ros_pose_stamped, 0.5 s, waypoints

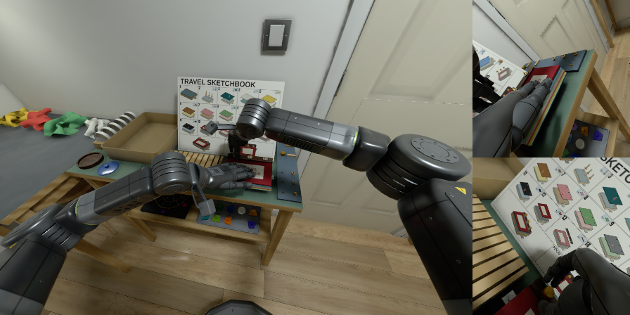R 602 45 878, 0 5 -100, 96 29 2, 26, tips 15 26 124, 23 67 126, 6 67 126, -10 40 66, -22 39 59. L 453 55 832, 9 -8 -99, -67 73 -12, 30, tips 56 -104 75, 27 -143 97, 4 -153 102, -18 -145 98, -40 -123 85. Base. Head 4 33. Camera 172 7 1257, 73 6 -68, 7 -100 -1
right_pose: {position: {x: 0.6024, y: 0.0446, z: 0.8778}, orientation: {x: -0.594, y: -0.804, z: -0.022, w: 0.016}}
right_gripper: {position: 0.0257}
right_thumb: {thumb_x: 0.0148, thumb_y: 0.0264, thumb_z: 0.1244}
right_index: {index_x: 0.0233, index_y: 0.0670, index_z: 0.1258}
right_middle: {middle_x: 0.0064, middle_y: 0.0673, middle_z: 0.1257}
right_ring: {ring_x: -0.0101, ring_y: 0.0404, ring_z: 0.0659}
right_little: {little_x: -0.0215, little_y: 0.0387, little_z: 0.0592}
left_pose: {position: {x: 0.4534, y: 0.0550, z: 0.8320}, orientation: {x: -0.361, y: 0.931, z: -0.055, w: 0.027}}
left_gripper: {position: 0.0297}
left_thumb: {thumb_x: 0.0559, thumb_y: -0.1035, thumb_z: 0.0749}
left_index: {index_x: 0.0271, index_y: -0.1432, index_z: 0.0965}
left_middle: {middle_x: 0.0040, middle_y: -0.1532, middle_z: 0.1020}
left_ring: {ring_x: -0.0180, ring_y: -0.1450, ring_z: 0.0976}
left_little: {little_x: -0.0397, little_y: -0.1227, little_z: 0.0850}
base: {forward: 0.0000, left: 0.0000, turn_left: 0.000}
head: {pan: 0.068, tilt: 0.571}

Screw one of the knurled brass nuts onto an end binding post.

right_pose: {position: {x: 0.6026, y: 0.0432, z: 0.8769}, orientation: {x: -0.319, y: -0.947, z: -0.023, w: 0.008}}
right_thumb: {thumb_x: 0.0150, thumb_y: 0.0267, thumb_z: 0.1245}
right_index: {index_x: 0.0233, index_y: 0.0669, index_z: 0.1258}
right_middle: {middle_x: 0.0065, middle_y: 0.0674, middle_z: 0.1256}
right_ring: {ring_x: -0.0101, ring_y: 0.0404, ring_z: 0.0653}
right_little: {little_x: -0.0211, little_y: 0.0392, little_z: 0.0588}
left_pose: {position: {x: 0.4519, y: 0.0588, z: 0.8209}, orientation: {x: -0.358, y: 0.933, z: -0.024, w: 0.014}}
left_gripper: {position: 0.0154}
left_thumb: {thumb_x: 0.0560, thumb_y: -0.1039, thumb_z: 0.0752}
left_index: {index_x: 0.0272, index_y: -0.1432, index_z: 0.0965}
left_middle: {middle_x: 0.0037, middle_y: -0.1314, middle_z: 0.1207}
left_ring: {ring_x: -0.0179, ring_y: -0.1444, ring_z: 0.0982}
left_little: {little_x: -0.0400, little_y: -0.1220, little_z: 0.0856}
base: {forward: 0.0000, left: 0.0000, turn_left: -0.001}
